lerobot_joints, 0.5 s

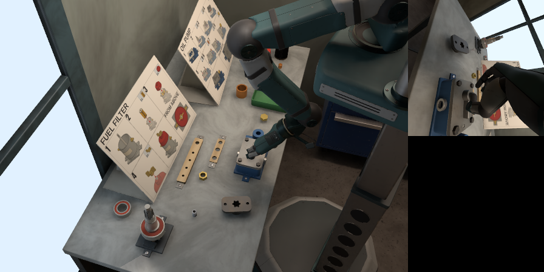R joints -37 100 122 -89 -38, 280 157 94, 44 -13 -89, 40 92 6, 9, tips 17 30 107, 17 65 108, 6 43 74. Torso joints 981. Camera -69 938 1207, 37 -52 -77, -83 -56 -2
{"j1.pos": -37.3, "j2.pos": 99.7, "j3.pos": 121.6, "j4.pos": -88.9, "j5.pos": -37.7, "grip.pos": 10, "thumb_x.pos": 17.4, "thumb_y.pos": 29.5, "thumb_z.pos": 106.8, "index_x.pos": 17.4, "index_y.pos": 64.7, "index_z.pos": 108.2, "middle_x.pos": 6.3, "middle_y.pos": 43.0, "middle_z.pos": 74.0, "t1.pos": 981.5}

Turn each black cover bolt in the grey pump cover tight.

{"j1.pos": -43.9, "j2.pos": 104.4, "j3.pos": 117.9, "j4.pos": -92.1, "j5.pos": -50.5, "grip.pos": 10, "thumb_x.pos": 17.6, "thumb_y.pos": 29.6, "thumb_z.pos": 106.8, "index_x.pos": 17.9, "index_y.pos": 63.8, "index_z.pos": 108.2, "middle_x.pos": 6.3, "middle_y.pos": 43.2, "middle_z.pos": 73.7, "t1.pos": 981.5}
